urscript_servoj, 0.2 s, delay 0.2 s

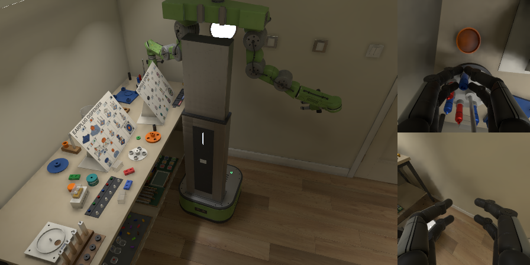R joints 88 8 52 19 106 -146 28, 264 -546 155, 67 51 -54, 60 -80 0, 40, tips 18 -28 147, 18 28 146, -18 28 146, -18 -28 147. L joints 57 20 38 28 33 -104 -4, 367 635 86, 0 0 -100, -94 -34 0, 0, tips 18 7 147, 18 -9 147, -18 -17 147, -18 17 147. Torso joints 822. Base. Camera -1349 -456 1150, 71 29 -64, 37 -93 -1
servoj([1.5404, 0.1314, 0.9006, 0.3383, 1.8572, -2.5486, 0.4864]) # right
rq_move(174) # right
set_thumb([0.018, -0.028, 0.147]) # right
set_index([0.018, 0.028, 0.146]) # right
set_middle([-0.018, 0.028, 0.146]) # right
set_ring([-0.018, -0.028, 0.147]) # right
servoj([0.9932, 0.3556, 0.6589, 0.4931, 0.5746, -1.8221, -0.0728]) # left
rq_move(255) # left
set_thumb([0.018, 0.007, 0.147]) # left
set_index([0.018, -0.009, 0.147]) # left
set_middle([-0.018, -0.017, 0.147]) # left
set_ring([-0.018, 0.017, 0.147]) # left
set_torso([0.822])
set_base([0.000, 0.000, 0.0000])

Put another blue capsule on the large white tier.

rq_move(173) # right
set_index([0.018, 0.029, 0.146]) # right
set_ring([-0.018, -0.028, 0.146]) # right
servoj([0.9892, 0.5080, 0.5306, 0.4213, 0.5426, -1.7498, -0.1167]) # left
rq_move(254) # left
set_thumb([0.018, -0.002, 0.142]) # left
set_index([0.018, 0.005, 0.140]) # left
set_middle([-0.018, -0.001, 0.141]) # left
set_ring([-0.018, 0.001, 0.141]) # left
set_base([0.000, 0.000, -0.0001])
